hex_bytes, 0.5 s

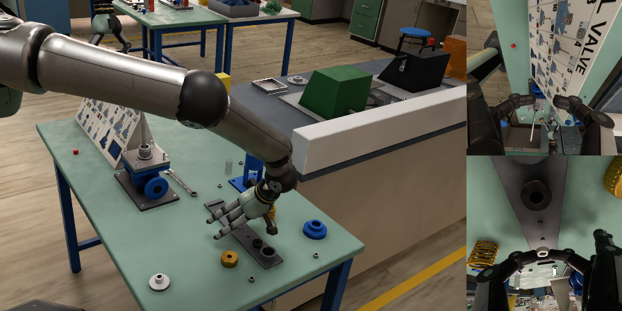R 74 743 932, -33 87 37, -83 -8 -55, 14, tips 0 -19 129, 23 84 143, 0 13 131, -23 85 142. L -358 476 1374, 14 97 -21, 83 0 56, 24, tips 0 22 129, 23 -102 130, 0 -20 131, -23 -102 130. Base. Camera 778, 4 50 86, 100 -7 0

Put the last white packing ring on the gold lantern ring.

50994D751800800800FFF8008008008008008008008008008007B7820800800800800800800CE5800800800800800800800800800800800800800800800
